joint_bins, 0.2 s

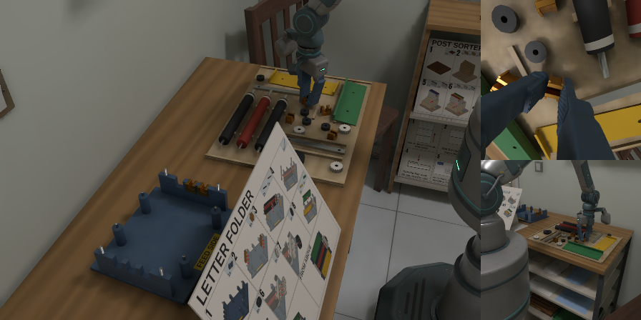R joints 12 52 96 -1 32 114, 598 -126 27, 0 -1 -100, 81 -58 0, 18. Torso joints 245. Base. Camera 325 1044 816, 29 -70 -65, -93 -36 -3

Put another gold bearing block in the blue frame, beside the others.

126 121 129 130 132 109 24 128 128 128 128
